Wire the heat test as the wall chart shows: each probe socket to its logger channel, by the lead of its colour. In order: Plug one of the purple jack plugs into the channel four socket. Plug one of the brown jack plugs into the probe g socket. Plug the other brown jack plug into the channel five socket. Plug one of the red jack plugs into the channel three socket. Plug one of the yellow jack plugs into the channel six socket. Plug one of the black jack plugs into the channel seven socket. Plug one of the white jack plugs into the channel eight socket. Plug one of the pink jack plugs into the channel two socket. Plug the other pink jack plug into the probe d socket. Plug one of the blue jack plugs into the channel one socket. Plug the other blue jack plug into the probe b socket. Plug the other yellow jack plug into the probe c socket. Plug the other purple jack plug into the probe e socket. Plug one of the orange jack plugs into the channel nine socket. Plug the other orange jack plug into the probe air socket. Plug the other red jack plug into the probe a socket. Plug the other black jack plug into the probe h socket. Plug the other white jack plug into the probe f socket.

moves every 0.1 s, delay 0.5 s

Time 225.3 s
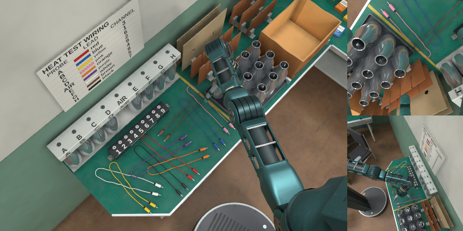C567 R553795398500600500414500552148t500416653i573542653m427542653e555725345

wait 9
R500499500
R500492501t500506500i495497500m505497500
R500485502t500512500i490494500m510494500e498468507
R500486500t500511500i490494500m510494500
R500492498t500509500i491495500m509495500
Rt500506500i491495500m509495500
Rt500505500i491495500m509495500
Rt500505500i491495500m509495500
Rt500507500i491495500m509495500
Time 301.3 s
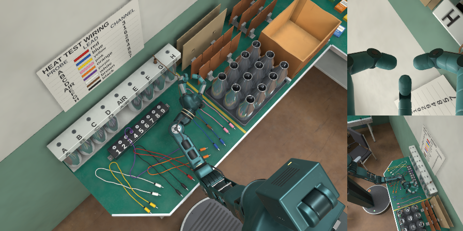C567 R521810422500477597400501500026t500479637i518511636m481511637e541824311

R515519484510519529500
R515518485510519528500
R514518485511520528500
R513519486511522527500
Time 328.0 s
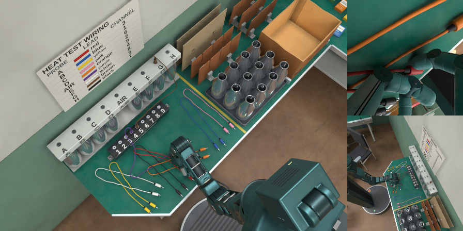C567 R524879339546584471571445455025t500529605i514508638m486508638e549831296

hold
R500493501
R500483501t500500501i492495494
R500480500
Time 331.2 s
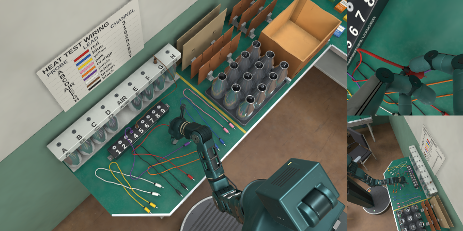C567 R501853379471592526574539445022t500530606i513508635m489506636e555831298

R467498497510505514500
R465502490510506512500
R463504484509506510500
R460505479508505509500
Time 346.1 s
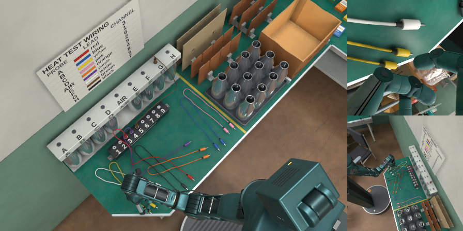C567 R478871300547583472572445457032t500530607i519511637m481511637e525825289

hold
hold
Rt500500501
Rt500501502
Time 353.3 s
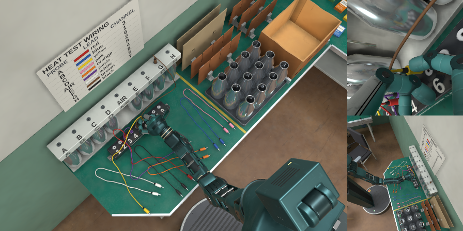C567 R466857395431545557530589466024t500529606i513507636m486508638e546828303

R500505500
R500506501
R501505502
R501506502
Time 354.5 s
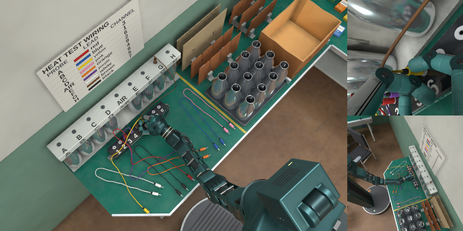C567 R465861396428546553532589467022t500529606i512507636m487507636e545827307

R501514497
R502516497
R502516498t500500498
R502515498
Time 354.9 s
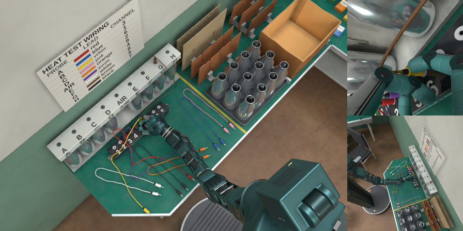C567 R465861396428546553532589467022t500529606i512507636m488507636e544827307

R502514498
hold
R501511498
R501509499
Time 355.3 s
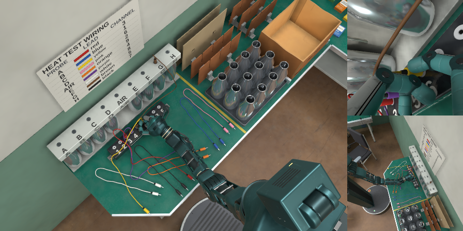C567 R465862396428545553531589468021t500529605i511507635m488507635e544826308

R501508499
hold
hold
R501504499t500500501i494497496m506497497
R501500499t500500499i499500500m501500500
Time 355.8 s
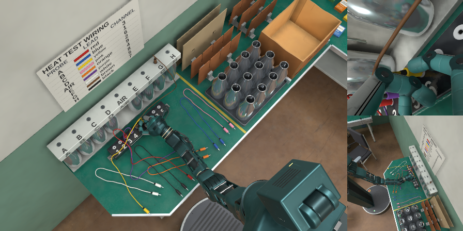C567 R465862396428545553532589467021t500529604i511507635m488507635e544826308

R502495497503500498500t500499501i501500500m499500500
R504490495507500497500t500498502i501501500m499501500
R505487495505500498500t500497502i501501499m499501499
R504488496t500495503i502501499m498501499
R501490499t500478517i507504500m493504500
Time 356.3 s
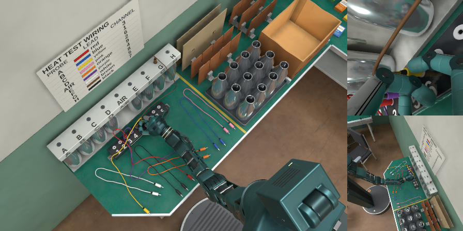C567 R465862396429546553533588466022t500529605i512507635m488507635e544827307

R497494502t500463525i510506501m490506501
R494497504t500468522i507504501m493504501
R494499505t500475513i503502501m497501501
R497500503t500485506i499499500m501499500
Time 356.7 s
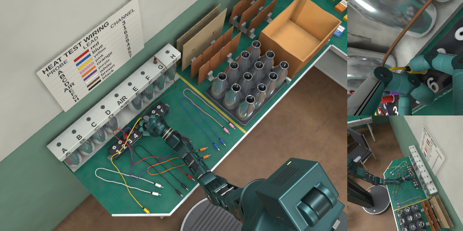C567 R466858394430545555535589472023t500527606i514508635m486508635e547829303

Rt500488505i497498500m503498500
Rt500494503i496498500m504498500
Rt500498501
hold
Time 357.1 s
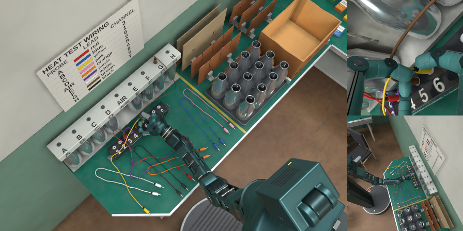C567 R465856395430545555535589472023t500492631i522513636m477513636e546828305

R500500500i498499501m502499501
Ri498499501m502499501
Ri497498500m503498500
Ri497498499
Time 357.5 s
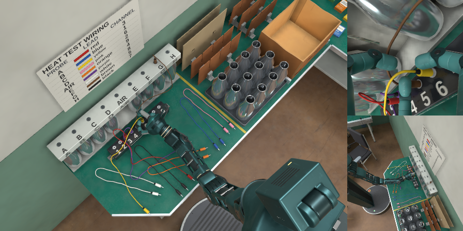C567 R464856395430545555535589472028t500479637i519511636m480511636e545828305

Ri497498499m503498499
Ri497498499m503498499
Ri497498499m503498499
Ri497498499m503498499
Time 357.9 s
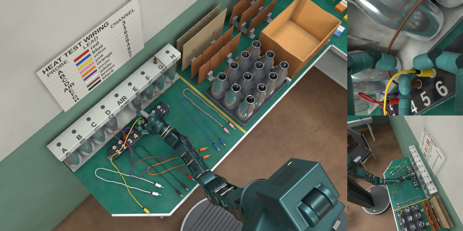C567 R464856395430545555535589472024t500479636i517510637m482510637e545828305

Ri497498499m503498499
Ri497498499m503498499
Ri497498499m503498499
Ri497498499m503498499
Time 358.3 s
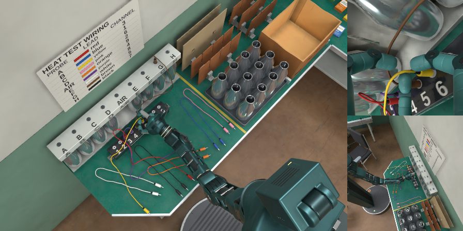C567 R464856395430545555535589472019t500479636i513508636m486508636e545828305

Ri497498499m503498499
Ri497498498m503498498
Ri496498498m504498498
R500504500
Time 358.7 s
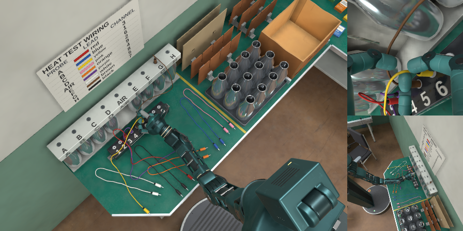C567 R464856395430545555535589472013t500479636i510506635m489506635e545828305

R500511501
R500517501i496498498m504498498
R501521500
R501521500
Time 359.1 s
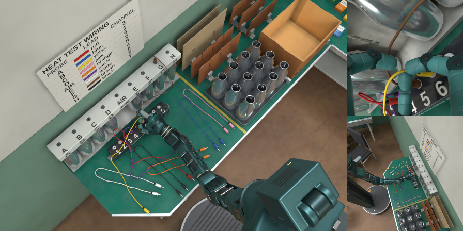C567 R464856395430545555535589472010t500479636i508505634m491505635e545828305

R500519501i497498499
R501519501
R498503502500500500500i498499500
hold
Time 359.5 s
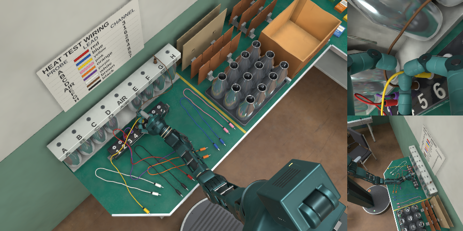C567 R464859396429544556534590473008t500479636i506503633m492505634e544827307

Rm503498499
hold
R500505500
hold
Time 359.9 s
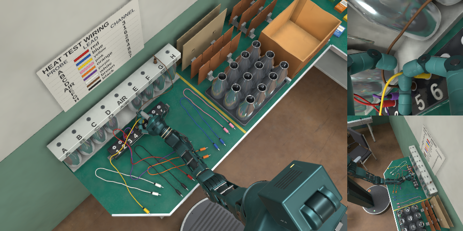C567 R464858396429543556534590474008t500479636i505503633m492505634e544826308

R500504501
R500503500
R500502499
hold
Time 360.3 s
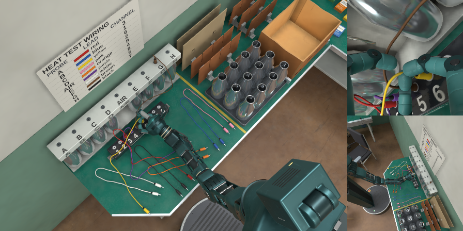C567 R464858396429542556533591474008t500479636i505503633m492505634e544827308

R500503500
hold
Rt500503500i511506503m492504502
Rt500500501i516509504m488507503
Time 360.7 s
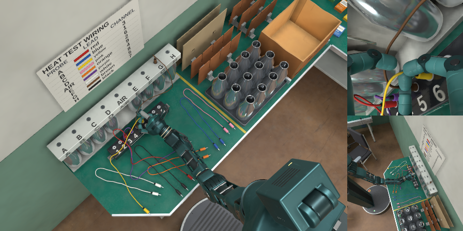C567 R464858396429543556534590474008t500479636i506503633m491505634e544827307

R502502499i518511504m487508502
R508499494t500498500i509505501m488507502
R513497487499501499500i501500500
R516496481498505497500i497498500m500500501
R516496477497509494500m504498500
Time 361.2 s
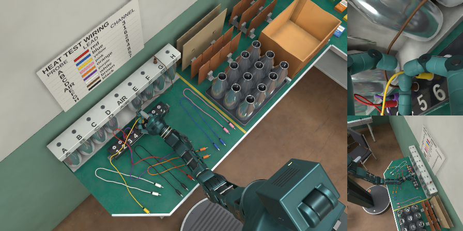C567 R464858396429543556534590474015t500481636i513507635m488507635e544827307

R513498474495510492500
R509501474493510491500
R506503476493509490500
R505503478494507491500
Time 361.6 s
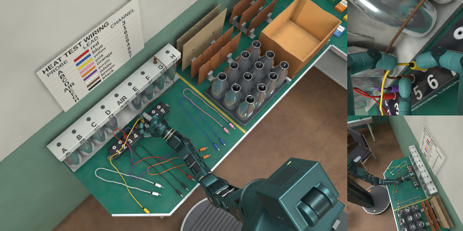C567 R469858391432546557535589471031t500479636i520512637m477513637e549830299

R505503479494506491500
R506504474491506489500
R507505470489506488500
R509506467488506487500
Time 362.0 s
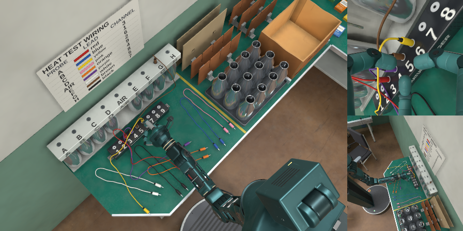C567 R474858380448559562541581457027t500479636i519511637m481511637e554833287

R510506468488505487500
R510505469487503488500
R511505470485502488500
R511504471485501488500
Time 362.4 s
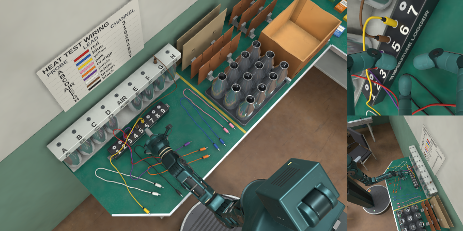C567 R478861367467576556549565442027t500479636i519511637m481511637e557834283

R511503473485500489500
R512502474484500489500
R513501475484500489500
R513500476484499490500
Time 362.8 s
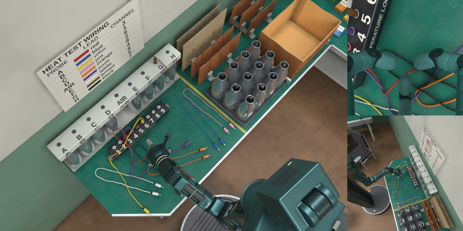C567 R482863354482589543555545430027t500479636i519511637m481511637e557834282

R513500477484498490500
R514500478484498490500
R514500478484499490500
R514500479484499490500
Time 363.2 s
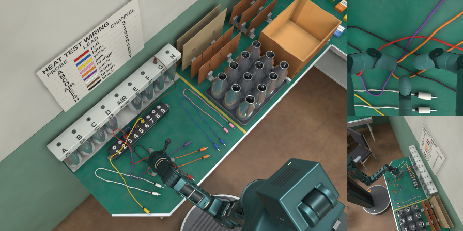C567 R488864341498598521561518423027t500479636i519511637m481511637e554833284

R515501479484498489500
R515503479485498489500
R514504480485498490500
R513506481485498490500
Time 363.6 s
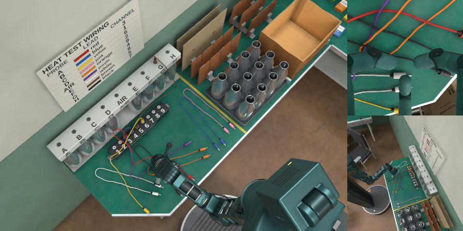C567 R495864330512599498564491424027t500479636i519511637m481511637e550833286

R512507483486498491500
R509507488489499493500
R506505492492499495500
R503503496
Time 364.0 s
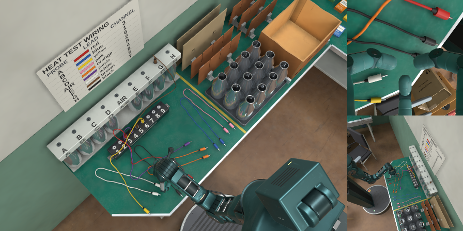C567 R502865320528593476562464431027t500479636i519511637m481511637e547832289

R501501499
hold
hold
Rt500505505
